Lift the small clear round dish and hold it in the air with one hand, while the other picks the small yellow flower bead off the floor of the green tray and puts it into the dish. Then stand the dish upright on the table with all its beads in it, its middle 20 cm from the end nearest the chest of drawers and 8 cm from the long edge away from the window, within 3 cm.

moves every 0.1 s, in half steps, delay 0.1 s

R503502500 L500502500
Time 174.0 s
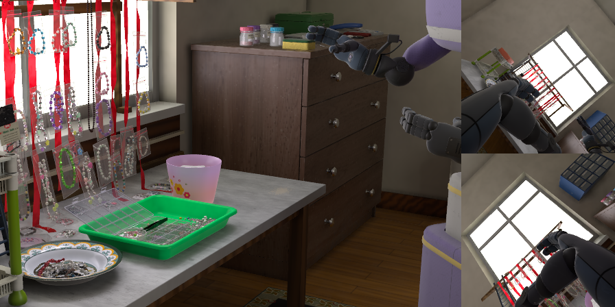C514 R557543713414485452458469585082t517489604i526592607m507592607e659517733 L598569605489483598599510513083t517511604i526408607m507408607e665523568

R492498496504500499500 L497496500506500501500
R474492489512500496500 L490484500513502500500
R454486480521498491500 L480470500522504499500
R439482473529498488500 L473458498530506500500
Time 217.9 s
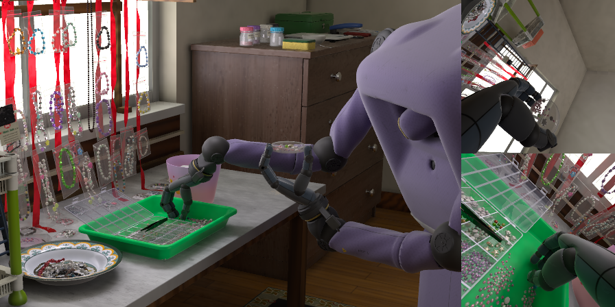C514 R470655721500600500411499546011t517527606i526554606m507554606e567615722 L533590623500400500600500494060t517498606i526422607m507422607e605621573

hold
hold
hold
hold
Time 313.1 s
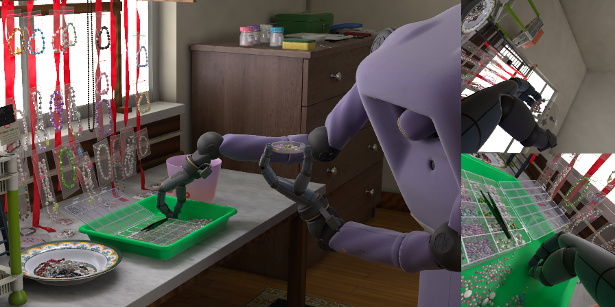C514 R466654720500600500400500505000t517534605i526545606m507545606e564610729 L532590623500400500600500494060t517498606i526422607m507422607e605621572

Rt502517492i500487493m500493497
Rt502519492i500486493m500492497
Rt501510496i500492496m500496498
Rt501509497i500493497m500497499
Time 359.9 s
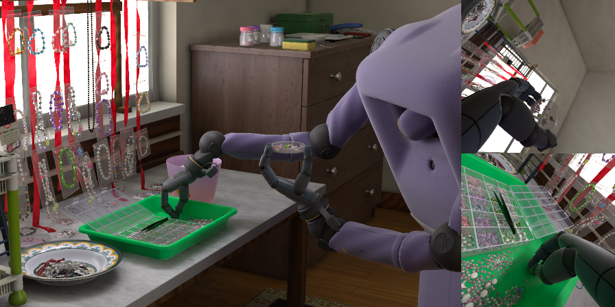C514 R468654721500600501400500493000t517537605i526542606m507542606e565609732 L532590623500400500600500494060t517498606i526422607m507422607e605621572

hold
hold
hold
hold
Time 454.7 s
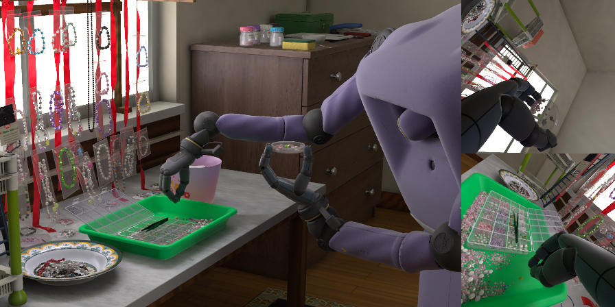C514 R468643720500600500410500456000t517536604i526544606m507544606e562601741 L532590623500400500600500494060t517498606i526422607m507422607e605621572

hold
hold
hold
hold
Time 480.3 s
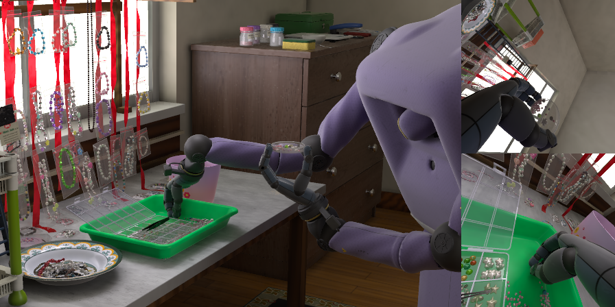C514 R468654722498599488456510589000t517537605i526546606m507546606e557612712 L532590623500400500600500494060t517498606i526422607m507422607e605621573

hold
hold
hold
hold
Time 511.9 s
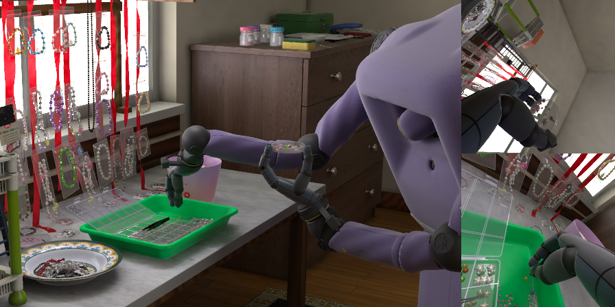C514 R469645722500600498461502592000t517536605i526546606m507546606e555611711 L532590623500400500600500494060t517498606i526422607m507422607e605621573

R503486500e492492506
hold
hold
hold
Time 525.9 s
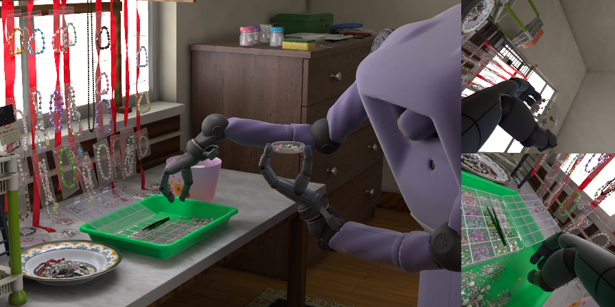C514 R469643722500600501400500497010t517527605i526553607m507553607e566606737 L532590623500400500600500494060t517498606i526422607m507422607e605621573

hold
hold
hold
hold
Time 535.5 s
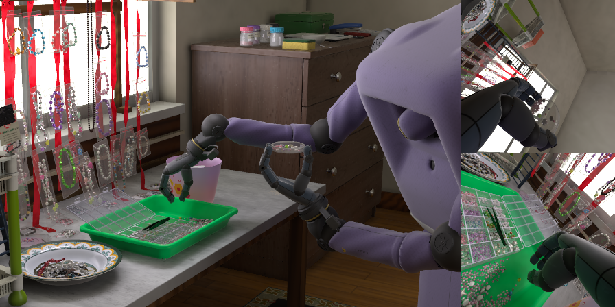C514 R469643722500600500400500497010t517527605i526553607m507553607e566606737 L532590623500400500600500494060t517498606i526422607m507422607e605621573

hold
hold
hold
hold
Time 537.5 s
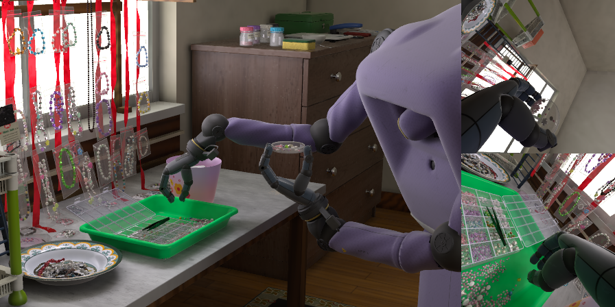C514 R469643722500600500400500497010t517527605i526553607m507553607e566606737 L532590623500400500600500494060t517498606i526422607m507422607e605621573

hold
hold
hold
hold
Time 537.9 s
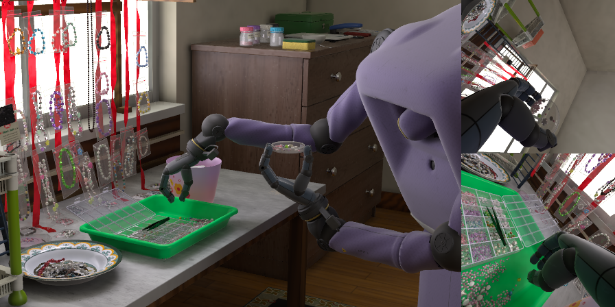C514 R469643722500600500400500497010t517527605i526553607m507553607e566606737 L532590623500400500600500494060t517498606i526422607m507422607e605621573

hold
hold
hold
hold
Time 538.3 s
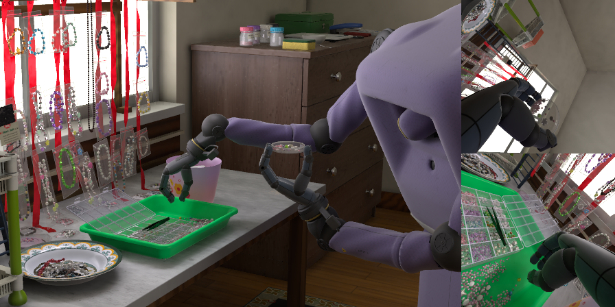C514 R469643722500600500400500497010t517527605i526553607m507553607e566606737 L532590623500400500600500494060t517498606i526422607m507422607e605621573

hold
hold
hold
hold
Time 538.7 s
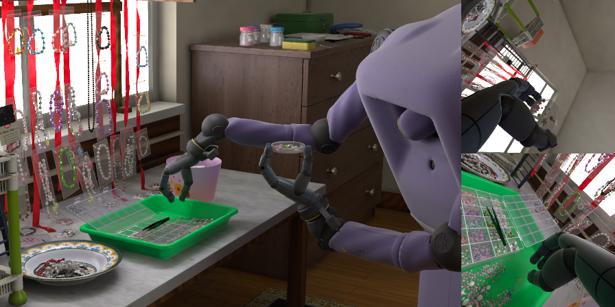C514 R469643722500600500400500497010t517527605i526553607m507553607e566606737 L532590623500400500600500494060t517498606i526422607m507422607e605621573

hold
hold
hold
hold
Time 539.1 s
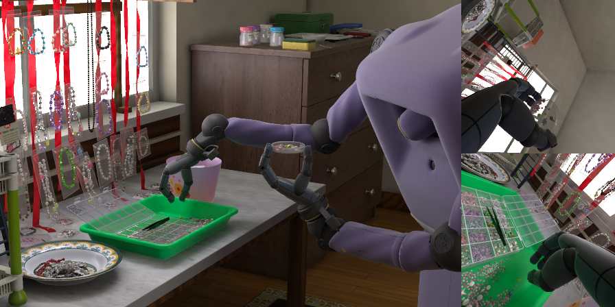C514 R469643722500600500400500497010t517527605i526553607m507553607e566606737 L532590623500400500600500494060t517498606i526422607m507422607e605621573

hold
hold
hold
hold
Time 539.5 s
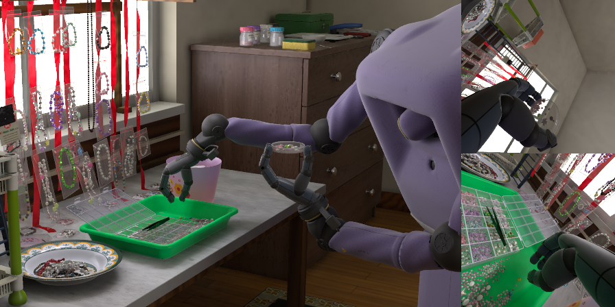C514 R469643722500600500400500497010t517527605i526553607m507553607e566606737 L532590623500400500600500494060t517498606i526422607m507422607e605621573

hold
hold
hold
hold
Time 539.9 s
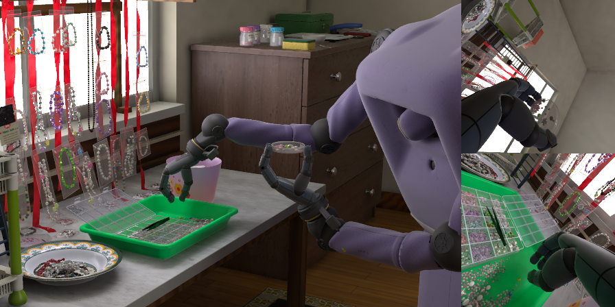C514 R469643722500600500400500497010t517527605i526553607m507553607e566606737 L532590623500400500600500494060t517498606i526422607m507422607e605621573

hold
hold
hold
hold
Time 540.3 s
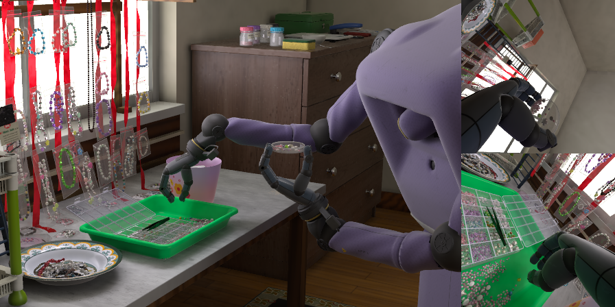C514 R469643722500600500400500497010t517527605i526553607m507553607e566606737 L532590623500400500600500494060t517498606i526422607m507422607e605621573

hold
hold
hold
hold
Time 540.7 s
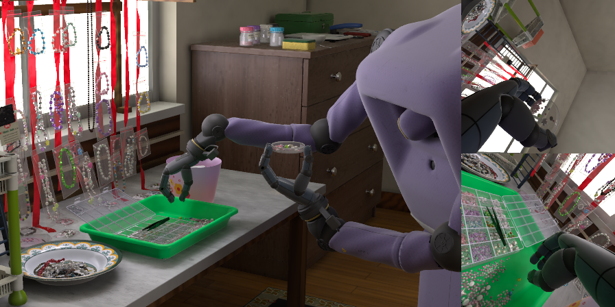C514 R469643722500600500400500497010t517527605i526553607m507553607e566606737 L532590623500400500600500494060t517498606i526422607m507422607e605621573

hold
hold
hold
hold
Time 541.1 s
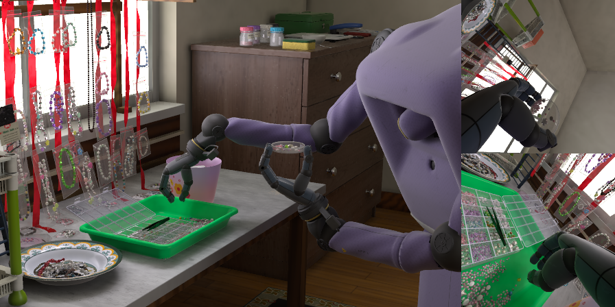C514 R469643722500600500400500497010t517527605i526553607m507553607e566606737 L532590623500400500600500494060t517498606i526422607m507422607e605621573

hold
hold
hold
hold
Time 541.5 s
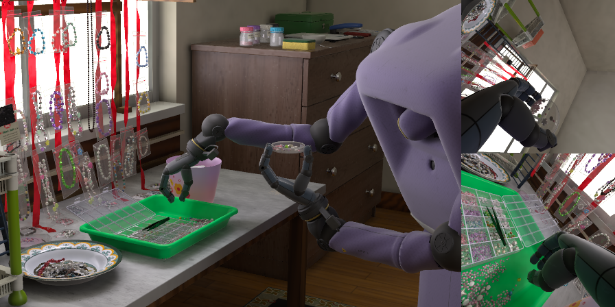C514 R469643722500600500400500497010t517527605i526553607m507553607e566606737 L532590623500400500600500494060t517498606i526422607m507422607e605621573

hold
hold
hold
hold
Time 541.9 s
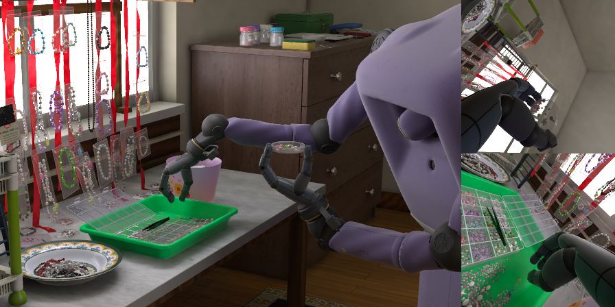C514 R469643722500600500400500497010t517527605i526553607m507553607e566606737 L532590623500400500600500494060t517498606i526422607m507422607e605621573

hold
hold
hold
hold
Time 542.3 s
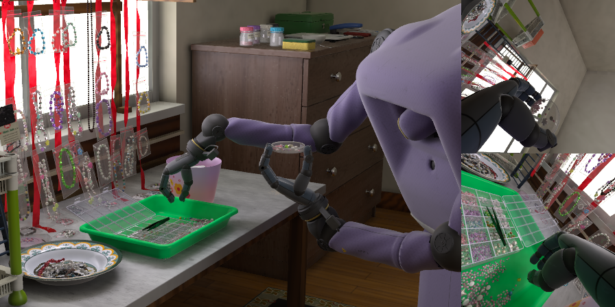C514 R469643722500600500400500497010t517527605i526553607m507553607e566606737 L532590623500400500600500494060t517498606i526422607m507422607e605621573

hold
hold
hold
hold
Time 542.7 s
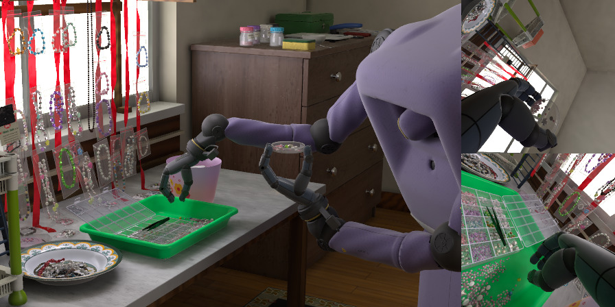C514 R469643722500600500400500497010t517527605i526553607m507553607e566606737 L532590623500400500600500494060t517498606i526422607m507422607e605621573

hold
hold
hold
R503504498500492500500
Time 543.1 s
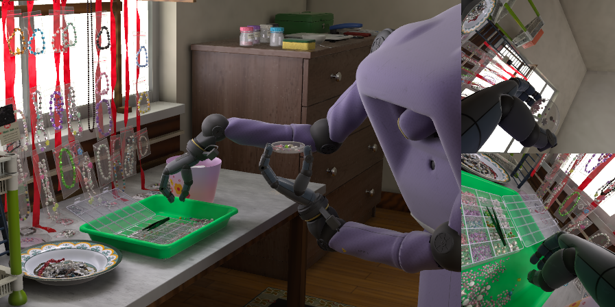C514 R469643722500600500400500497010t517527605i526553607m507553607e566606737 L532590623500400500600500494060t517498606i526422607m507422607e605621573

R505508496500482500500
R506510498500474500500
R509512498500466500500
R508514497498462501500
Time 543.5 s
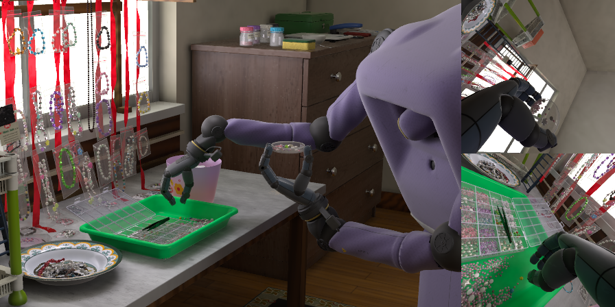C514 R470645721500600500402500482010t517527605i526553607m507553607e566605739 L532590623500400500600500494060t517498606i526422607m507422607e605621573

R508516497498462501500
R508514497498464501500
R506514498500466500500
R504518499501474502500
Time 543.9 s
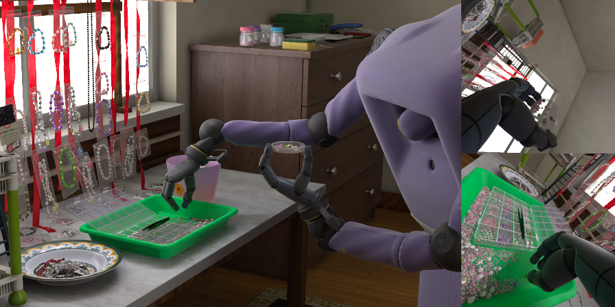C514 R471648721500600500410500456010t517527605i526553607m507553607e565603741 L532590623500400500600500494060t517498606i526422607m507422607e605621573

R505524496500484500500
R503524498
R502518499500498500500
R503510500
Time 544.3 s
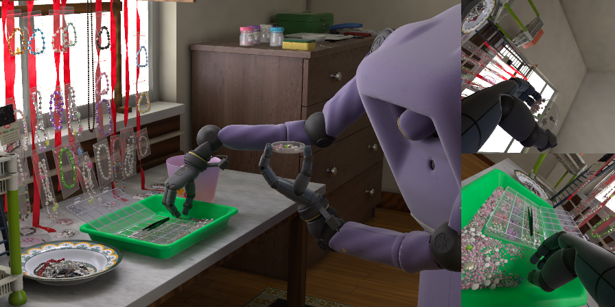C514 R472653720500600500415500447010t517527605i526553607m507553607e563603740 L532590623500400500600500494060t517498606i526422607m507422607e605621573

hold
hold
hold
hold
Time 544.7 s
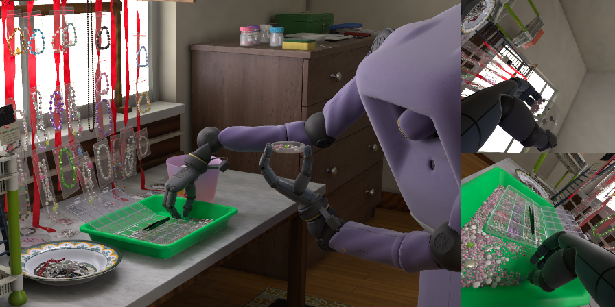C514 R472654720500600500416500446010t517527605i526553607m507553607e563603739 L532590623500400500600500494060t517498606i526422607m507422607e605621573

hold
hold
hold
hold
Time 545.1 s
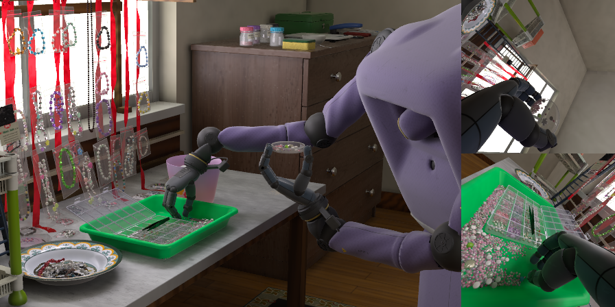C514 R472654720500600500416500446010t517527605i526553607m507553607e563603739 L532590623500400500600500494060t517498606i526422607m507422607e605621573

hold
hold
hold
hold
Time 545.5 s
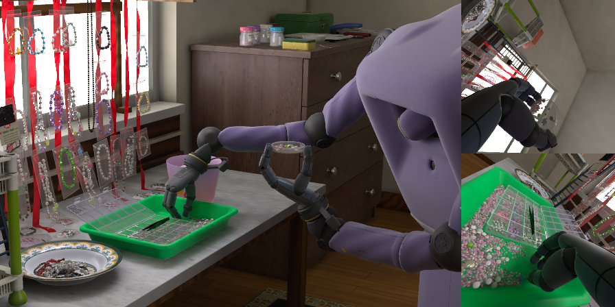C514 R472654720500600500416500446010t517527605i526553607m507553607e563603739 L532590623500400500600500494060t517498606i526422607m507422607e605621573

hold
hold
hold
hold
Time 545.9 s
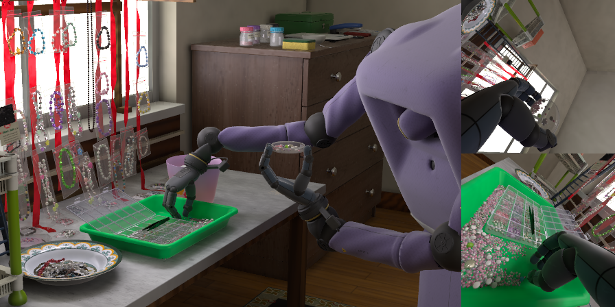C514 R472654720500600500416500446010t517527605i526553607m507553607e563603739 L532590623500400500600500494060t517498606i526422607m507422607e605621573

hold
hold
hold
hold
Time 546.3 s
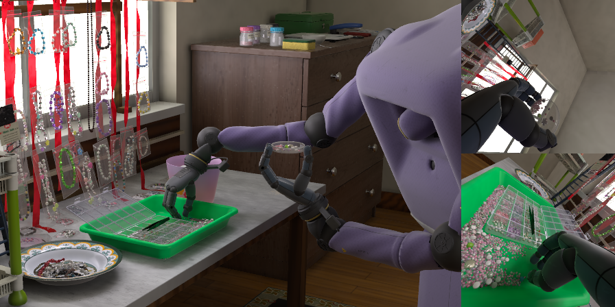C514 R472654720500600500416500446010t517527605i526553607m507553607e563603739 L532590623500400500600500494060t517498606i526422607m507422607e605621573

hold
hold
hold
hold
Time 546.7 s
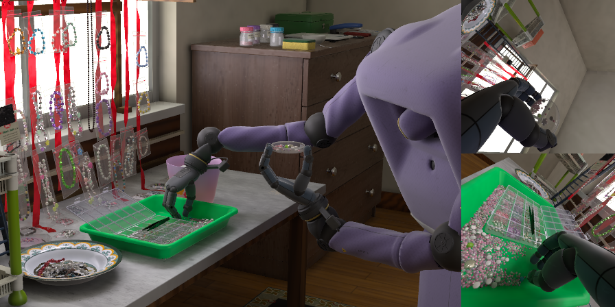C514 R472654720500600500416500446010t517527605i526553607m507553607e563603739 L532590623500400500600500494060t517498606i526422607m507422607e605621573

hold
hold
hold
hold
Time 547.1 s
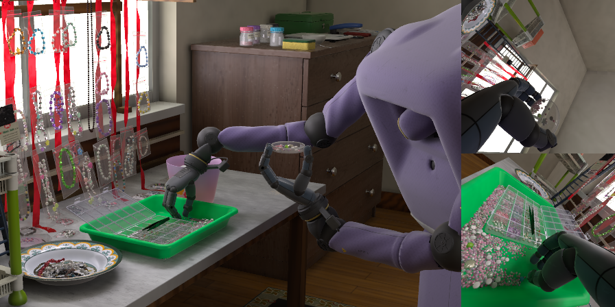C514 R472654720500600500416500446010t517527605i526553607m507553607e563603739 L532590623500400500600500494060t517498606i526422607m507422607e605621573

hold
hold
hold
hold
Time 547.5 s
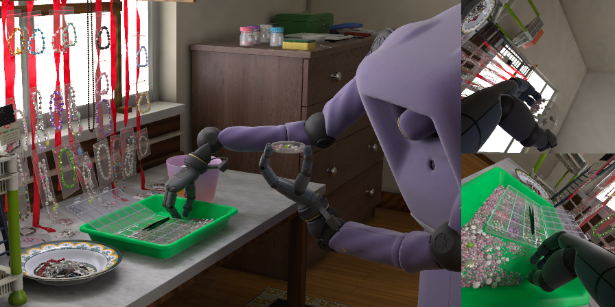C514 R472654720500600500416500446010t517527605i526553607m507553607e563603739 L532590623500400500600500494060t517498606i526422607m507422607e605621573

hold
hold
hold
hold
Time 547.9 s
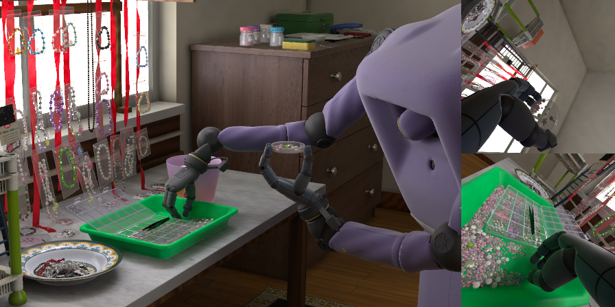C514 R472654720500600500416500446010t517527605i526553607m507553607e563603739 L532590623500400500600500494060t517498606i526422607m507422607e605621573

hold
hold
hold
hold
